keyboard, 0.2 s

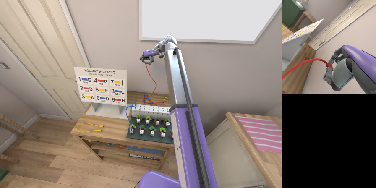R 36 340 717, -16 96 23, -93 -22 29, 0, tips 17 38 103, 20 59 104, 7 32 70, -8 28 63, -17 31 56. Base. Head 18 43. Camera 1686, 0 68 74, 100 0 0

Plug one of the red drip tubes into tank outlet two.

> d3 r15 w2 k3 e2 j1 thumb 1 4 -3 index 0 -3 -2
